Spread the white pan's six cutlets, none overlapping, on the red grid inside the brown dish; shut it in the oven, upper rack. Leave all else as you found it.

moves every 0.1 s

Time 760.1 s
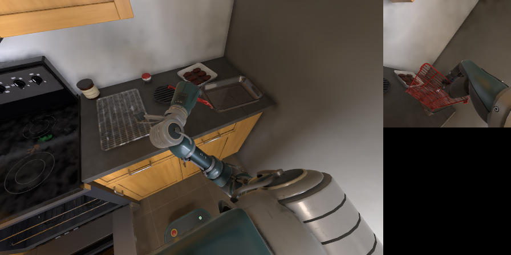C555 R495591350524564573520424561000t516538623i521551626m504550624r487547620l473549609e537634278 E475555

hold
B503496500
B510488500
B519478500
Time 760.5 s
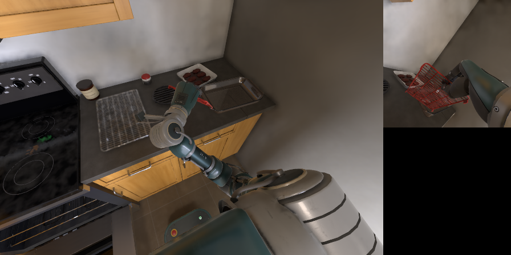C555 R495590351524564573520423561000t516538623i521551626m504550624r487547621l473549609e538634278 E475555

B527468500
Rt502535481i497472485 B533461500
B538455500
B541451500
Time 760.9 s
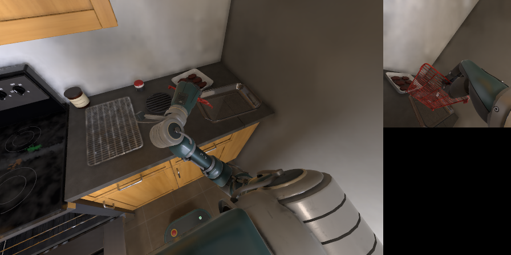C555 R495591351524564573520423561000t516538623i521551626m504550624r487547621l473549609e536634275 E475555

B544448500
B545446500
B545447500
B542449500
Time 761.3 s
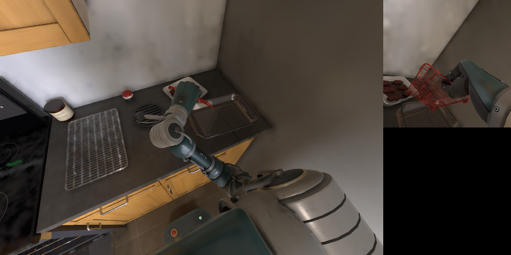C555 R495591350524564573520424561000t516538623i521551626m504550624r487547621l473549609e536634274 E475555

B539453499
B535458499
B530465500
B523473500
